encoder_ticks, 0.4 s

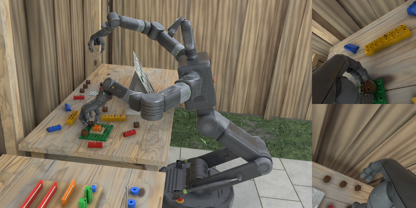R joints 138 29 -103 70 87 -79 50, 683 -192 266, 0 0 -100, 98 -18 0, 52, tips 15 14 124, 24 81 126, 6 81 125, -10 40 66, -21 39 59. L joints 103 65 -89 113 53 -74 70, 570 323 25, 1 1 -100, -95 -30 -1, 25, tips 14 -23 124, 23 -64 125, 5 -61 124, -10 -43 56, -22 -42 51. Torso joints 115. Base. Camera 129 1681 724, 8 -92 -38, -99 -11 6
3621,2381,879,2846,3036,1154,2621,52,15,14,124,24,81,126,6,81,125,-10,40,66,-21,39,59,3224,2792,1033,3330,2652,1203,2849,25,14,-23,124,23,-64,125,5,-61,124,-10,-43,56,-22,-42,51,115,0,0,2048

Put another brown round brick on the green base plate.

3588,2477,922,2874,3075,1208,2410,56,15,11,124,24,82,126,6,83,125,-10,40,65,-22,39,59,3239,2794,1046,3336,2671,1182,2838,32,14,-20,124,23,-68,125,5,-66,125,-11,-43,56,-21,-42,50,115,0,0,2048
